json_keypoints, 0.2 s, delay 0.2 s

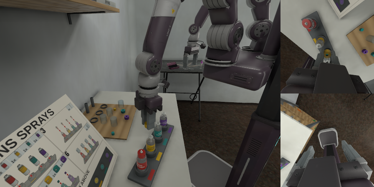R 349 -28 1019, 0 0 -100, 0 -100 0, 94. L 99 554 951, 1 1 -100, 99 -10 1, 24. Base. Camera -230 824 1284, 73 -53 -44, -60 -80 -3
{"right": {"points": [348.8, -28.2, 1139.0, 348.5, 28.6, 1018.9, 348.5, -85.4, 1019.1]}, "left": {"points": [98.1, 553.1, 1071.4, 121.0, 551.9, 951.6, 77.5, 556.3, 951.2]}, "base": [0.0, 0.0, 0.000]}

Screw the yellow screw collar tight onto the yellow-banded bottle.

{"right": {"points": [348.4, -28.2, 1139.1, 348.3, 28.7, 1019.1, 348.3, -85.3, 1019.2]}, "left": {"points": [69.4, 565.2, 1068.4, 87.9, 566.2, 948.4, 50.7, 566.9, 948.4]}, "base": [0.0, 0.1, 0.000]}
